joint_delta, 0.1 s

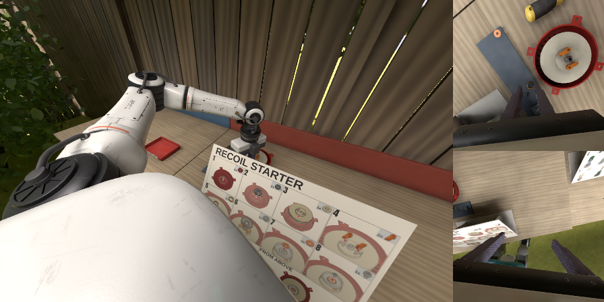R joints 138 29 -108 89 -50 98 -123, 418 -138 364, 0 0 -100, 0 -100 0, 128. L joints 103 66 -116 100 -87 77 120, 439 379 54, -3 1 -100, 100 -5 -3, 33. Torso joints 379. Base. Head 54 39. Camera 120 69 519, 45 63 -63, 81 -59 0

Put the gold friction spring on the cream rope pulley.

L494498499495498495498500 B500500500
